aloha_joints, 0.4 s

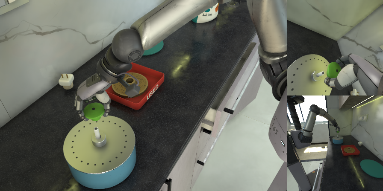R joints 156 2 13 95 -21 -26 22, 571 -75 1019, 0 2 -100, 100 6 1, 31, tips 13 15 104, 20 61 105, 5 56 105, -8 36 47. Torso joints 690. Base. Camera 467 378 1492, -3 -73 -68, -100 7 -3
[2.723, 0.028, 0.221, 1.657, -0.366, -0.449, 0.380, 0.38, 0.013, 0.015, 0.104, 0.020, 0.061, 0.105, 0.005, 0.056, 0.105, -0.008, 0.036, 0.047, 0.690, 0.000, 0.000, 0.000]

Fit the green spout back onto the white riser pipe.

[2.697, 0.013, 0.224, 1.653, -0.365, -0.418, 0.387, 0.19, 0.014, 0.029, 0.102, 0.019, 0.053, 0.104, 0.005, 0.050, 0.103, -0.008, 0.035, 0.047, 0.690, 0.000, 0.000, 0.000]
